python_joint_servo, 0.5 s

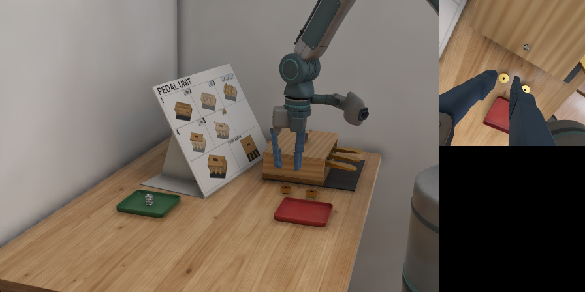R joints -67 40 110 0 30 -129, 233 475 72, 0 0 -100, 27 -96 0, 29. Torso joints 253. Base. Camera -1160 123 561, 89 35 -30, 38 -93 2
arm.servo_j([-1.167, 0.694, 1.921, 0.002, 0.522, -2.250])
arm.gripper.move(0.029)
torso.move(0.253)
base.move(0.000, 0.000, 0.000)

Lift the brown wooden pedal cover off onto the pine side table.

arm.servo_j([-1.052, 0.653, 1.792, 0.004, 0.690, -2.260])
